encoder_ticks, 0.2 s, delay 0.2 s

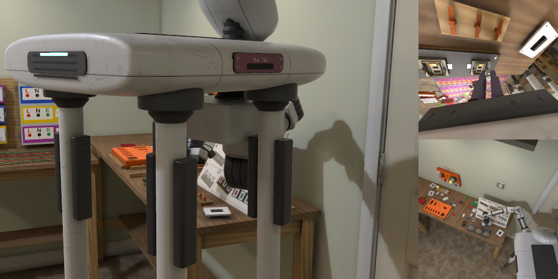R joints -14 110 -105 91 -41 81 92, 434 436 930, -45 -15 -88, 6 -99 14, 11. Torso joints 609. Base. Camera -620 -678 1348, 72 68 -17, 69 -72 1
1887,3300,854,3082,1582,2975,3097,11,609,0,0,2048

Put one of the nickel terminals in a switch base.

1843,3329,902,3201,1349,2924,3521,8,608,0,0,2048
